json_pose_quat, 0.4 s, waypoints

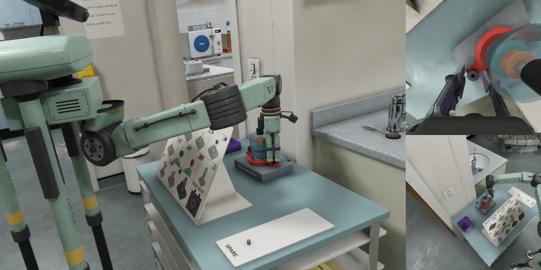R 753 112 89, 0 0 -100, 32 95 0, 35. Base. Camera 370 -918 547, 13 94 -32, 98 -18 -12
{"arm": {"position": [0.753, 0.112, 0.089], "rotation": [0.002, -0.161, -0.987, 0.000], "gripper": 0.035}, "base": [0.000, 0.000, 0.000]}

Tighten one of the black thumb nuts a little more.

{"arm": {"position": [0.753, 0.112, 0.085], "rotation": [0.001, -0.155, -0.988, 0.000], "gripper": 0.012}}
